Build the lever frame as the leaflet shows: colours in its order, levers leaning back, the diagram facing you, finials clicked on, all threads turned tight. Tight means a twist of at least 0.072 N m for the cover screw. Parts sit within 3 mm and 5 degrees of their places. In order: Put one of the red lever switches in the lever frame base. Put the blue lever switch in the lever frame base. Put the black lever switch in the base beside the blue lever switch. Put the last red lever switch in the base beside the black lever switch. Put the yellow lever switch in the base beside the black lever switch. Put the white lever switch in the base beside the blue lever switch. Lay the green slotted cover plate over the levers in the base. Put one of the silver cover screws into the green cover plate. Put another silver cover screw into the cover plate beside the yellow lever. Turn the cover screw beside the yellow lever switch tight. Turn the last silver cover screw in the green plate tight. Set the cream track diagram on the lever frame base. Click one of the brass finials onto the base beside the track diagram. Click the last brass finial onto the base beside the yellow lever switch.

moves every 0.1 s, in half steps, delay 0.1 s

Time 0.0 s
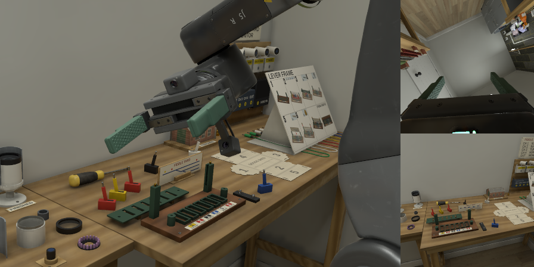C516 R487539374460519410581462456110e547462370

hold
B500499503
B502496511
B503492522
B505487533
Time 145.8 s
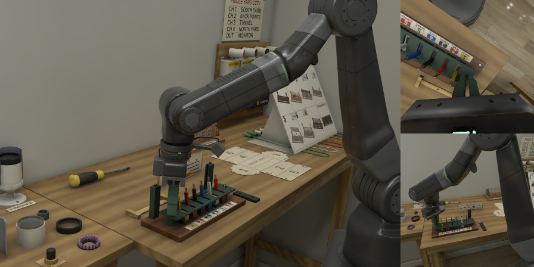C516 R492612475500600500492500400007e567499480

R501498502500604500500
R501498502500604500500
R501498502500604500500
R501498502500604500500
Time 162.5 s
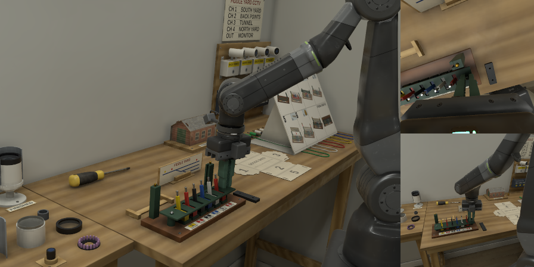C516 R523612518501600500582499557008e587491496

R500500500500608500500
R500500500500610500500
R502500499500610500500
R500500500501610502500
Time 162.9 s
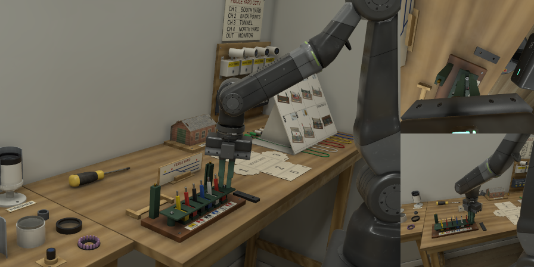C516 R523612518501600500597499477008e587491496

R500500500501608502500
R500500500500608500500
R500500500498610501500
R500500500500602500510
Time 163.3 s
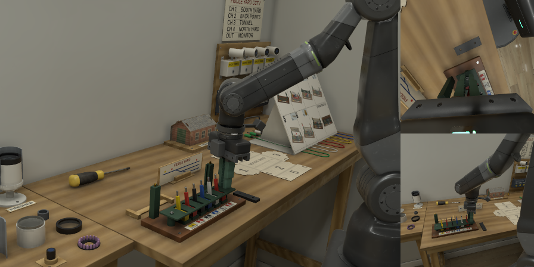C516 R523612518500600500549500413008e587491496

R500500500500562500507
R500500500501522502500
hold
hold
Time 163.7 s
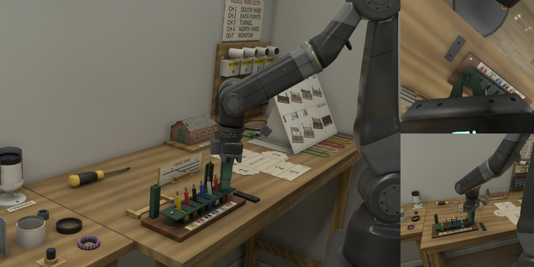C516 R522612518500600500512500401018e587491496

hold
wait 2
R503498501500454500500
R503498501500408500500
R502500499500392500500
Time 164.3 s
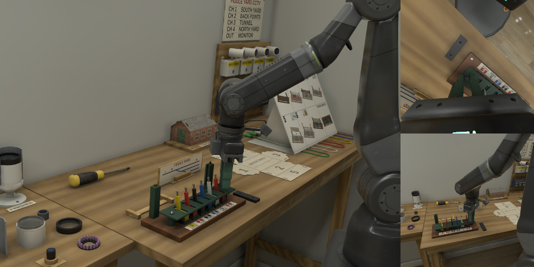C516 R522612518500600500526500403015e587491496

R502500499500390500500
R500500500500390500500
R500500500500392500500
R502500499502392499500
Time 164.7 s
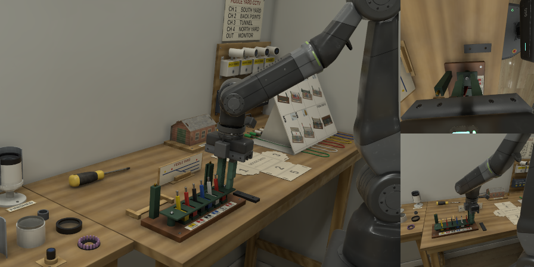C516 R522612518500600500589500454015e587491496

R503498501502390499500
R501498502500390500500
R500500500500390500500
R502500499500390500500
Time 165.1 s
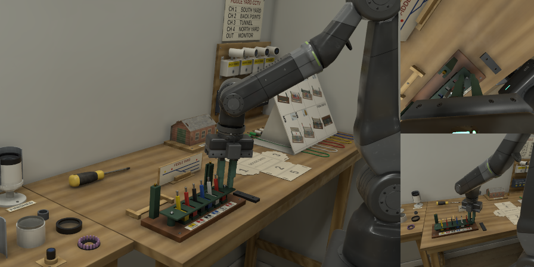C516 R523612518500600500594500535015e587491496

R502500499500392500500
R501498502500392500500
R500498500500390500500
R502500499500390500500
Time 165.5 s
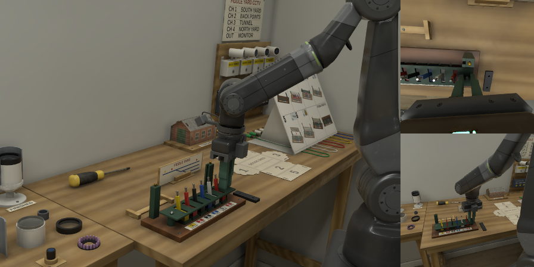C516 R523612518500600500537500593015e587491496

R502500499502392499500
R501500502502392499500
R500500500500390500500
R500498500500390500500
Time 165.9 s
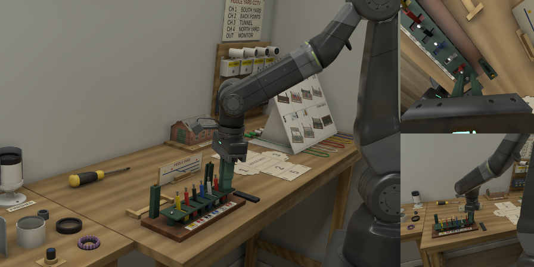C516 R523612518501600500456500590015e587491496

R502498499500390500500
R503498501500392500500
R501500502500392500500
R500500500500390500500
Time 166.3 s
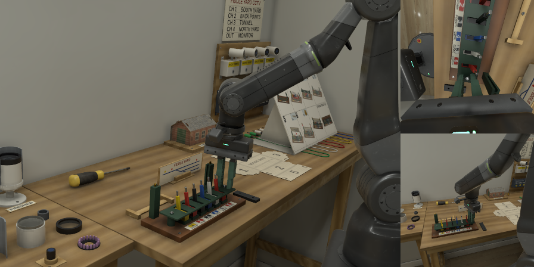C516 R523612518500600500404500528015e587491496

R502500499501390502500
R502498499501392502500
R502498499500392500500
R500500500500390500500
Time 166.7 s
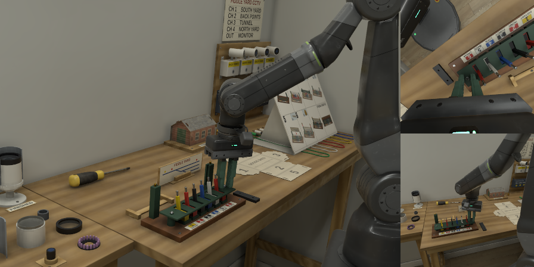C516 R523612518500600500415500448015e588491496

R501500502500398500500
R503500501500438500500
R502500499500478500500
hold
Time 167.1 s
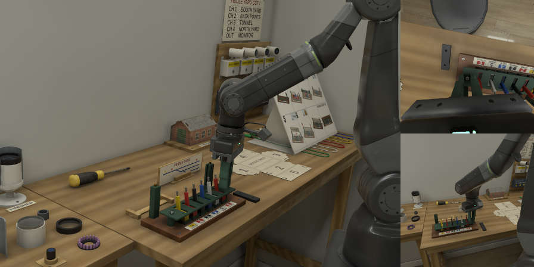C516 R523612518500600500467500406015e587491496

R500498500500500500485
hold
hold
hold
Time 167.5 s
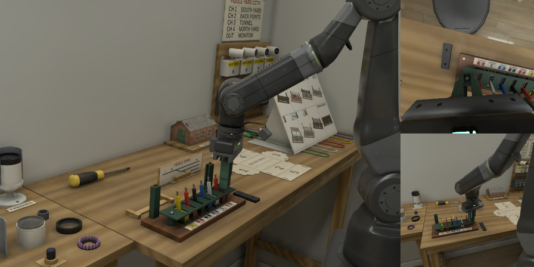C516 R522612518500600500469500405008e587491496

hold
hold
R502500499500546500500
R502500499500594500500
R502500499500608500500
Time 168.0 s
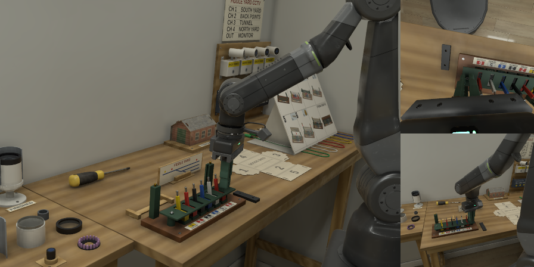C516 R522612518500600500456500410008e587491496

R502500499500608500500
R502500499498610501500
R502500499498610501500
R502500499500608500500
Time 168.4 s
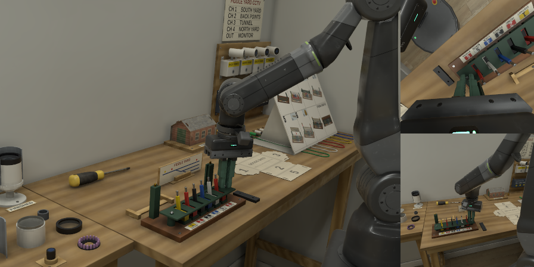C516 R522612518500600500404500472008e587491496

R502500499500608500500
R502500499500610500500
R502500499500610500500
R500500500498610501500
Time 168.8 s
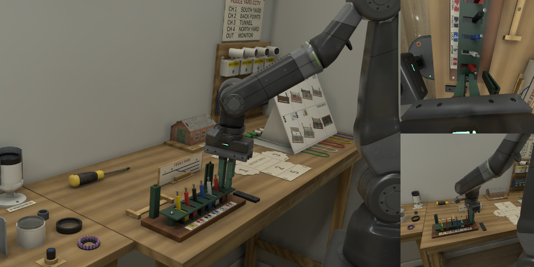C516 R523612518500600501415500553008e587491496

R500500500498608501500
R500500500500608500500
R500500500500610500500
R500500500498610501500
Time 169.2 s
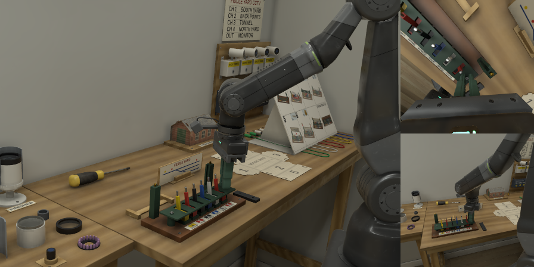C516 R523612518500600500482500598008e587491496

R500498500498608501500
R500498500500608500500
R500498500500610500500
R500498500500610500500
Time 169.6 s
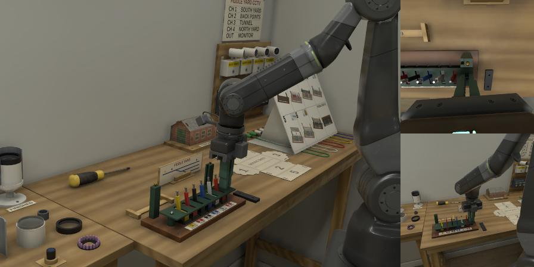C516 R523612518501600500560500580008e587491496

R500498500500610500500
R501498502501610502500
R501498502501608502500
R501498502498608501500
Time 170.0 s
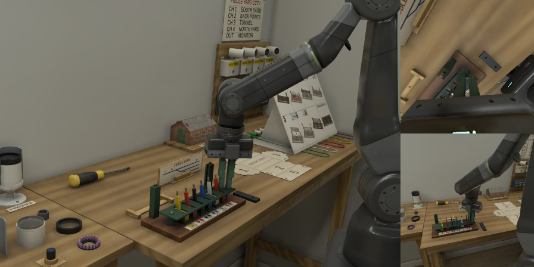C516 R523612518501600500600499508008e587491496

R501498502498610501500
R503498501500610500500
R503498501502608499500
R503498501502608499500
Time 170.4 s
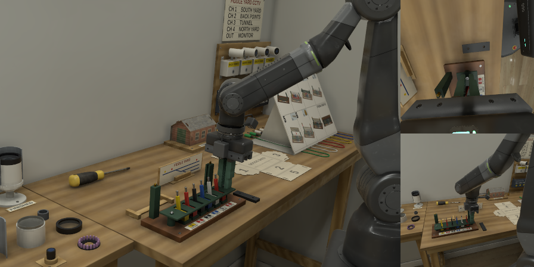C516 R522612518500600499573499432008e587491496

R503498501500602500510
R503498501500564500507
hold
hold
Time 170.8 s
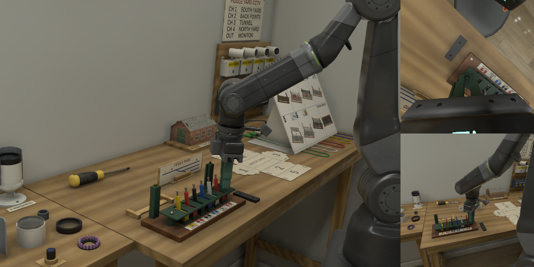C516 R523612518500600500513500401018e587491496

R500500500500500500500
hold
hold
hold
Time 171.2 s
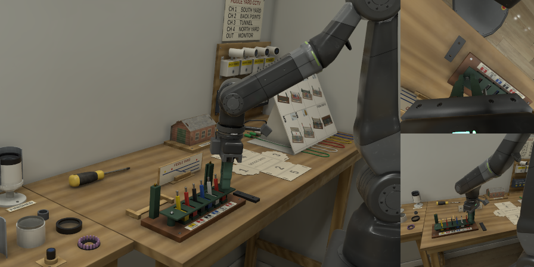C516 R523612518500600500512500401015e587491496

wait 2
R502498499501454502500
R502498499501408502500
R502500499500392500500
R500500500500390500500
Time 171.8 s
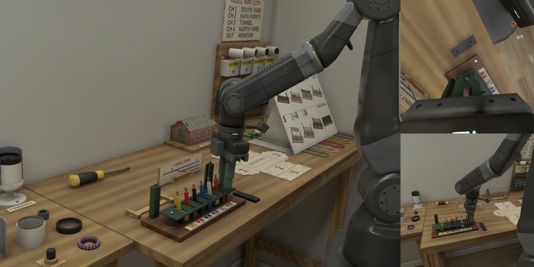C516 R523612518500600500554500416015e588491496

R500500500500390500500
R503500501502392499500
R503500501502392499500
R500498500500390500500
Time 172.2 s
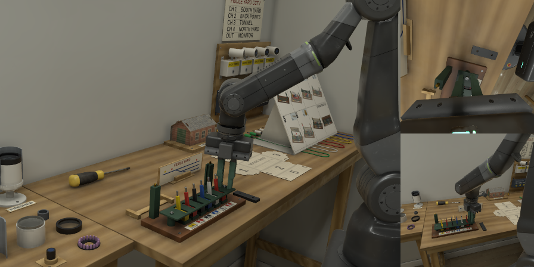C516 R523612518500600500599500483015e587491496

R500498500500390500500
R502500499500390500500
R502500499500390500500
R500498500500392500500
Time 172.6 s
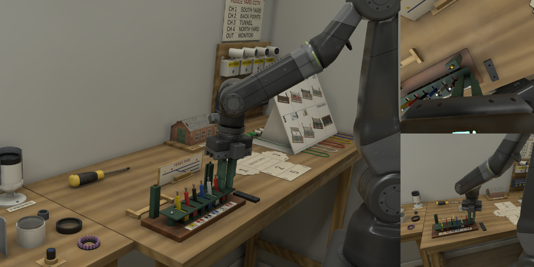C516 R523612518500600500578500562015e587491496

R501498502500392500500
R503500501500390500500
R502500499502390499500
R500500500502392499500
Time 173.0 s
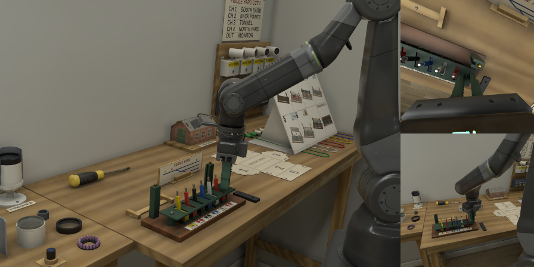C516 R523612518500600500506500600015e587491496

R500500500500392500500
R501498502500390500500
R502498499500390500500
R502500499500392500500
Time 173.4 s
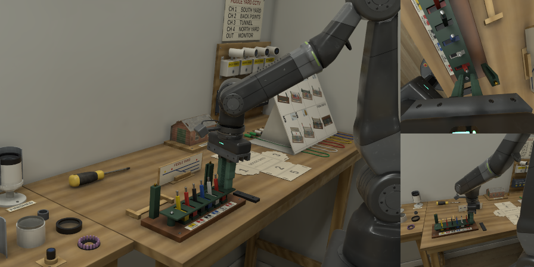C516 R523612518500600500430500572015e587491496

R500500500500392500500
R501498502500390500500
R502498499500390500500
R502500499501390502500
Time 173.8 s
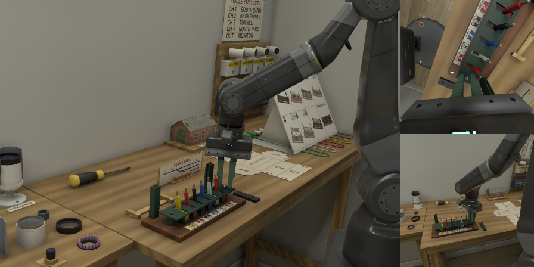C516 R522612518500600500400500497015e587491496

R500500500501392502500
R501498502500392500500
R503500501500390500500
R502500499500398500500
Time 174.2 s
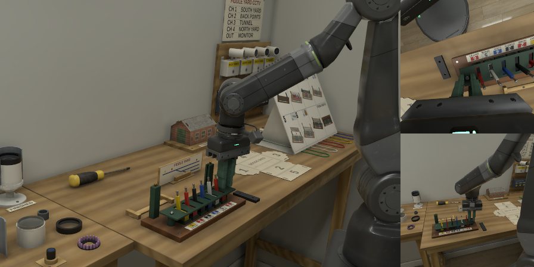C516 R522612518500600500435500424015e587491496

R502498499500438500500
R500498500500478500500
hold
R500500500500500500485
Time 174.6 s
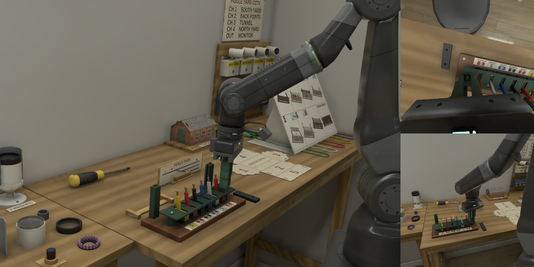C516 R522612518500600500469500405015e587491496

hold
hold
hold
hold
hold
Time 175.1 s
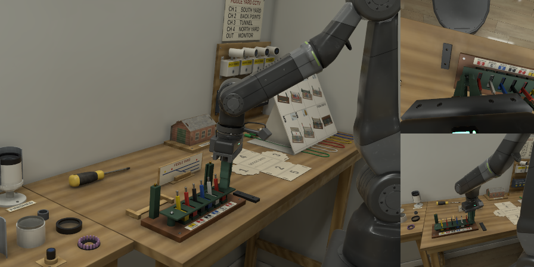C516 R522612518500600500469500405008e587491496

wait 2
R503500501500546500500
R503500501500594500500
R503500501500608500500
R502500499500608500500
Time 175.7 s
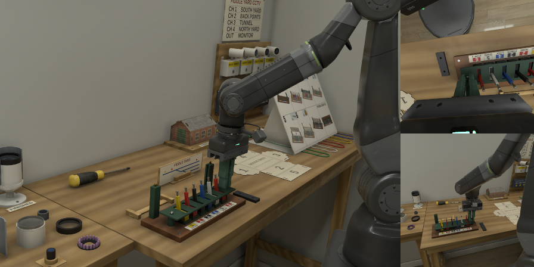C516 R522612518500600500430500428008e587491496

R502500499500610500500
R502500499500610500500
R502500499500608500500
R502500499500608500500
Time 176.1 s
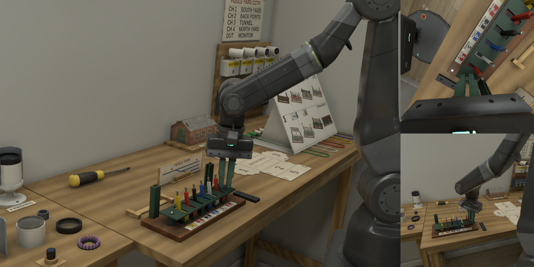C516 R523612518500600500400500503008e587491496

R502500499498610501500
R502498499498610501500
R502498499500610500500
R500498500500608500500
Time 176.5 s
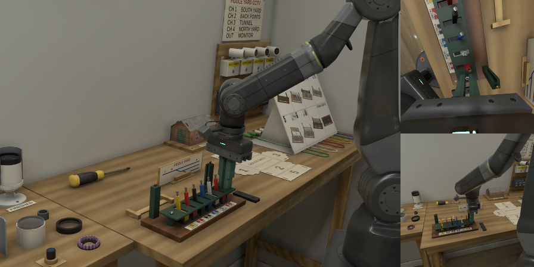C516 R523612518500600500435500576008e587491496

R500498500498608501500
R500498500498610501500
R500498500500610500500
R500498500500610500500
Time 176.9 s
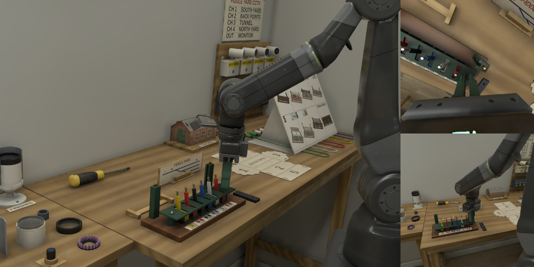C516 R523612518500600500513500599008e587491496

R500498500498608501500
R500498500498608501500
R501498502500610500500
R501498502500610500500
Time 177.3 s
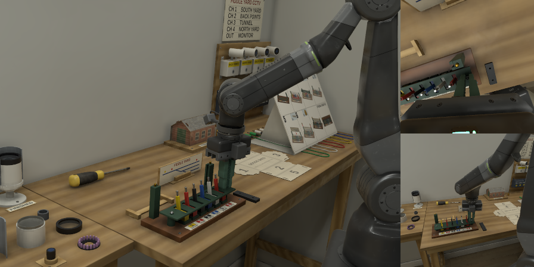C516 R523612518500600500582500557008e587491496

R501498502500610500500
R501498502500608500500
R501498502501608502500
R501498502501610502500
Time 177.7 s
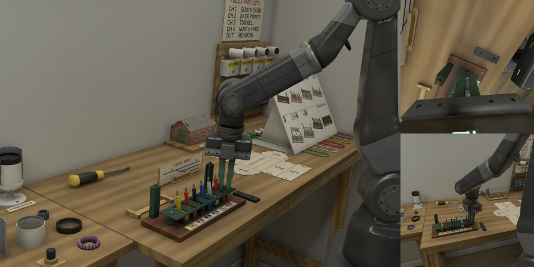C516 R522612518500600500597499478008e587491496

R503498501500610500500
R503498501500610500500
R503498501500608500500
R503498501500600500510
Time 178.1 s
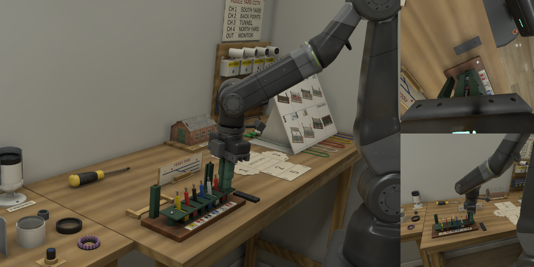C516 R522612518500600500548500413008e587491496

R503498501500564500507
hold
hold
hold
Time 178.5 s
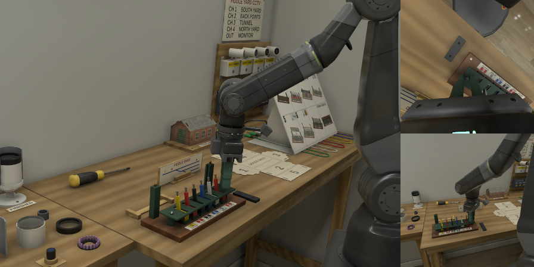C516 R523612518500600500512500401015e587491496

R500500500500500500500
hold
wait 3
R502498499500454500500
R502498499500408500500
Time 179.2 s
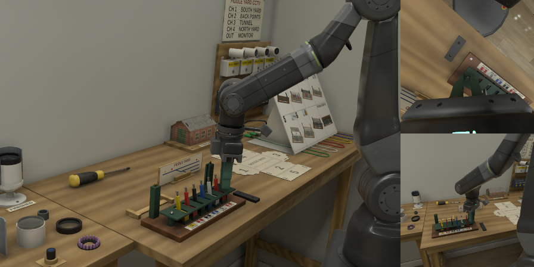C516 R522612518500600500517500401015e587491496

R502500499500392500500
R500500500500390500500
R501500502500390500500
R503498501500392500500
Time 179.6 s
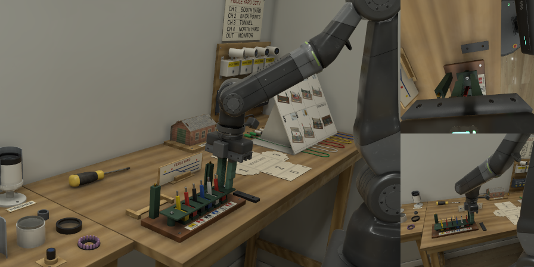C516 R522612518500600500584500445015e587491496

R502498499500392500500
R500500500500390500500
R500500500500390500500
R502500499500390500500
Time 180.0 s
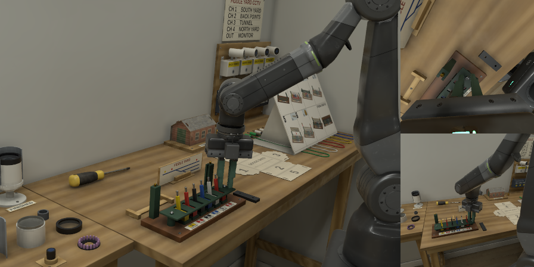C516 R522612518500600500597500525015e587491496

R502498499500390500500
R501498502500392500500
R501500502500392500500
R502500499500390500500
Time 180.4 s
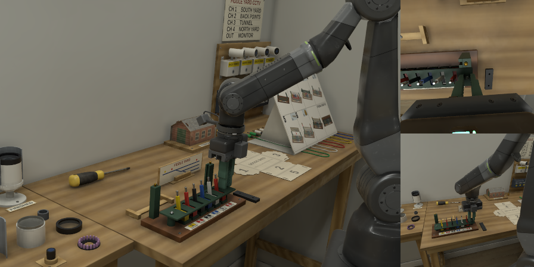C516 R523612518500600500547500588015e587491496

R502500499501390502500
R500498500501392502500
R501498502500392500500
R503500501502390499500
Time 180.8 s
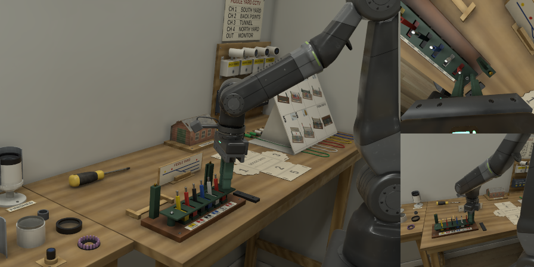C516 R522612518500600500466500594015e587491496

R502500499502390499500
R502498499500390500500
R500500500500392500500
R500500500500392500500
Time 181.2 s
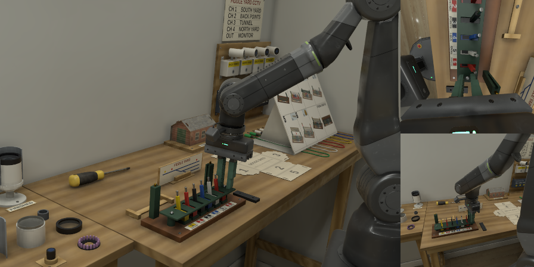C516 R523612518500600500407500538015e587491496

R500500500500390500500
R503498501500390500500
R503498501500392500500
R500500500500392500500
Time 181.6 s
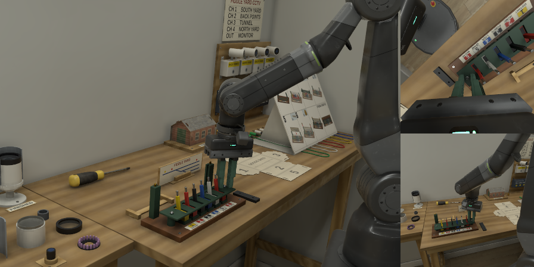C516 R523612518500600500410500457015e587491496

R500500500500390500500
R502498499501398502500
R502498499501438502500
R502500499500478500500
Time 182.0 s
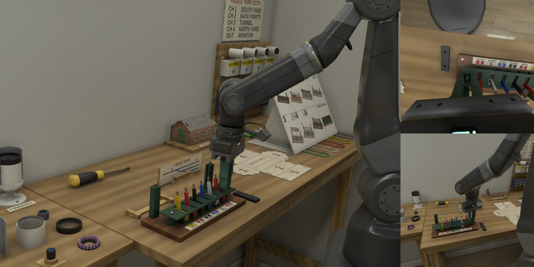C516 R523612518500600500465500406015e587491496

hold
R501500502500500500485
hold
hold
hold
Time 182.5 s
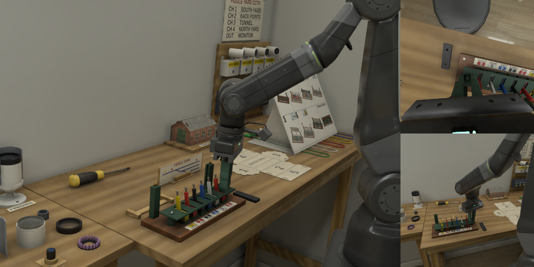C516 R523612518500600500469500405015e587491496

hold
hold
hold
hold
R502498499500546500500
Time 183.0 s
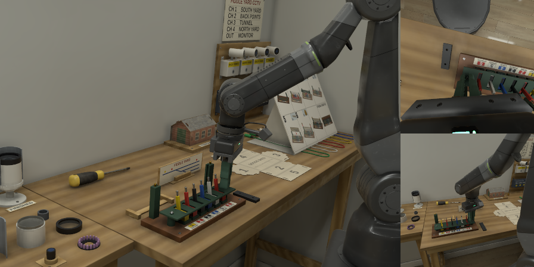C516 R523612518500600500469500405007e587491496

R502498499500594500500
R501498502498608501500
R501498502498608501500
R501498502500610500500
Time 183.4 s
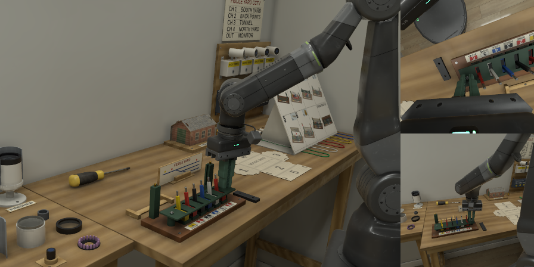C516 R523612518500600500417500444007e587491496

R501498502500610500500
R503498501500608500500
R503498501500608500500
R503498501500610500500
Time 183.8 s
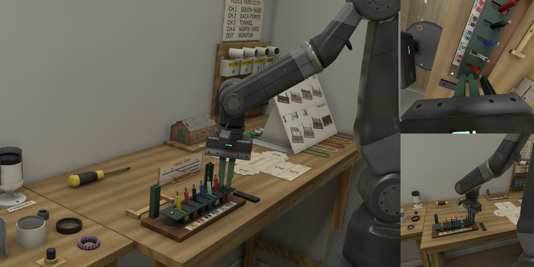C516 R523612518500600500403500524007e587491496

R503498501500610500500
R503498501500610500500
R503498501500610500500
R503498501500608500500
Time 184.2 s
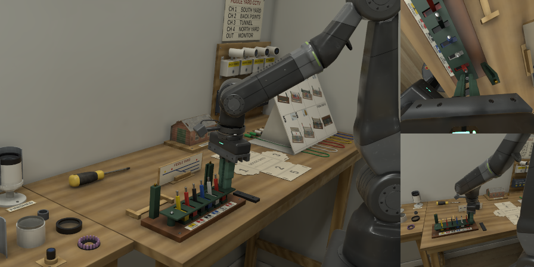C516 R522612518500600500453500588007e587491496

R503498501498608501500
R503498501498610501500
R503498501499610498500
R503498501499608498500
